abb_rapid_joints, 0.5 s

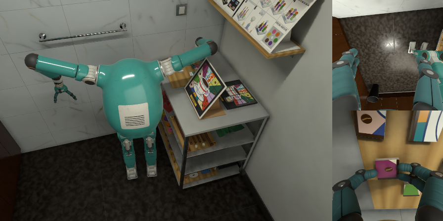R joints 75 100 -84 89 -75 66 86, 405 -555 885, 0 0 -100, -14 99 0, 41, tips 0 -30 130, 12 28 131, -12 28 131. L joints 40 118 -78 121 -87 36 -74, 223 520 811, 0 0 -100, 0 -100 0, 126, tips 0 75 145, 12 -74 147, -12 -74 147. Torso joints 466. Base. Camera -1231 -33 2109, 68 -11 -72, -15 -99 1
T_ROB_R: MoveAbsJ [74.7,99.8,-84.4,89.4,-75.4,65.9,85.8], vmax, fine, tool0;
T_ROB_R: g_MoveTo 41.0;
T_ROB_R: Set_thumb [0.0,-29.7,129.8];
T_ROB_R: Set_index [11.5,28.4,130.6];
T_ROB_R: Set_middle [-11.5,28.3,130.5];
T_ROB_L: MoveAbsJ [39.9,117.9,-77.7,121.2,-87.2,35.9,-73.8], vmax, fine, tool0;
T_ROB_L: g_MoveTo 126.1;
T_ROB_L: Set_thumb [0.0,75.1,145.4];
T_ROB_L: Set_index [11.5,-74.1,146.5];
T_ROB_L: Set_middle [-11.5,-74.1,146.5];
Set_torso [465.7];
Set_base [0.0,0.0,0.0];

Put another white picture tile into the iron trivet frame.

T_ROB_R: MoveAbsJ [72.8,109.6,-84.4,92.9,-72.2,66.2,95.0], vmax, fine, tool0;
T_ROB_R: g_MoveTo 26.1;
T_ROB_R: Set_thumb [0.0,-23.7,127.5];
T_ROB_R: Set_index [11.5,22.4,128.6];
T_ROB_R: Set_middle [-11.5,23.3,128.6];
Set_base [-0.1,0.0,0.0];
